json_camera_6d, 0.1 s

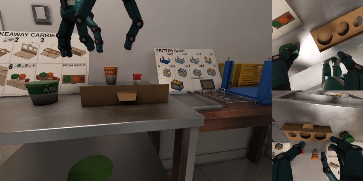R -59 -109 280, -16 73 66, -95 6 -30, 66, tips 0 -42 146, 12 41 147, -12 41 147. L -167 -125 384, 9 97 21, 94 -1 -34, 110, tips 0 63 145, 12 -64 147, -12 -63 147. Base. Head 34 13. Camera 136, 0 -97 -23
{"right": {"position": [-0.059, -0.109, 0.280], "rotation": [0.259, 0.678, -0.688, -0.953, 0.063, -0.296], "gripper": 0.066, "thumb": [0.000, -0.042, 0.146], "index": [0.012, 0.041, 0.147], "middle": [-0.012, 0.041, 0.147]}, "left": {"position": [-0.167, -0.125, 0.384], "rotation": [0.328, -0.230, 0.916, 0.941, -0.009, -0.339], "gripper": 0.110, "thumb": [0.000, 0.063, 0.145], "index": [0.012, -0.064, 0.147], "middle": [-0.012, -0.063, 0.147]}, "base": [0.000, 0.000, 0.000], "head": [0.601, 0.233]}

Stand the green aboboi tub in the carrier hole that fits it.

{"right": {"position": [-0.059, -0.109, 0.280], "rotation": [0.259, 0.678, -0.688, -0.953, 0.064, -0.296], "gripper": 0.066, "thumb": [0.000, -0.042, 0.146], "index": [0.012, 0.042, 0.147], "middle": [-0.012, 0.041, 0.147]}, "left": {"position": [-0.215, -0.118, 0.383], "rotation": [0.385, -0.224, 0.895, 0.921, 0.031, -0.389], "gripper": 0.103, "thumb": [0.000, 0.058, 0.146], "index": [0.012, -0.061, 0.148], "middle": [-0.012, -0.059, 0.148]}, "base": [0.000, 0.000, 0.000], "head": [0.600, 0.232]}
